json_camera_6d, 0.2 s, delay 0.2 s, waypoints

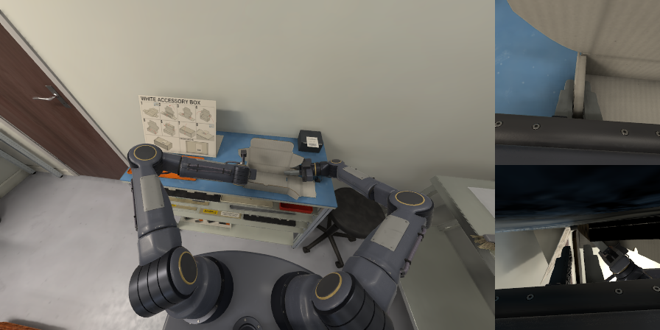R 197 29 834, -95 6 31, -16 76 -63, 15. L -4 35 846, 11 -1 99, 99 13 -11, 9. Base. Head 8 50. Camera 701, 0 -64 -77
{"right": {"position": [0.197, 0.029, 0.834], "rotation": [0.274, 0.645, 0.713, -0.161, 0.762, -0.627], "gripper": 0.015}, "left": {"position": [-0.004, 0.035, 0.846], "rotation": [0.130, -0.991, -0.021, 0.985, 0.131, -0.109], "gripper": 0.009}, "base": [0.000, 0.000, 0.000], "head": [0.139, 0.880]}

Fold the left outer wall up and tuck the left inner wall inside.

{"right": {"position": [0.283, 0.018, 0.809], "rotation": [0.276, 0.644, 0.713, -0.159, 0.762, -0.627], "gripper": 0.015}, "left": {"position": [-0.004, 0.036, 0.848], "rotation": [0.133, -0.990, -0.034, 0.985, 0.136, -0.107], "gripper": 0.007}, "base": [0.000, 0.000, 0.001], "head": [0.139, 0.880]}
